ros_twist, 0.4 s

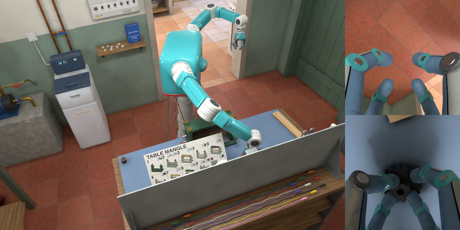R 433 -575 36, -2 1 -100, -65 -76 0, 16, tips 0 -14 120, 21 0 123, 0 15 120, -18 0 121. L 398 374 263, 0 0 -100, -90 -44 0, 35, tips 0 24 123, 24 0 123, 0 -25 123, -24 0 123. Base. Camera 223 -1537 1292, -16 72 -67, 99 14 -8

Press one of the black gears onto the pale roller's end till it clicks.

right_twist: {linear: {x: 0.000, y: 0.002, z: 0.032}, angular: {x: 0.00, y: 0.00, z: -0.04}}
right_gripper: {position: 0.001}
right_thumb: {thumb_x: 0.000, thumb_y: 0.000, thumb_z: 0.000}
right_index: {index_x: -0.005, index_y: 0.000, index_z: -0.005}
right_middle: {middle_x: 0.000, middle_y: -0.002, middle_z: 0.000}
right_ring: {ring_x: 0.004, ring_y: 0.000, ring_z: -0.002}
left_twist: {linear: {x: 0.000, y: 0.000, z: 0.000}, angular: {x: 0.00, y: 0.00, z: 0.00}}
left_gripper: {position: 0.036}
left_thumb: {thumb_x: 0.000, thumb_y: 0.000, thumb_z: 0.000}
left_index: {index_x: 0.000, index_y: 0.000, index_z: 0.000}
left_middle: {middle_x: 0.000, middle_y: 0.000, middle_z: 0.000}
left_ring: {ring_x: 0.000, ring_y: 0.000, ring_z: 0.000}
cmd_vel: {linear: {x: 0.000, y: 0.000}, angular: {z: 0.000}}
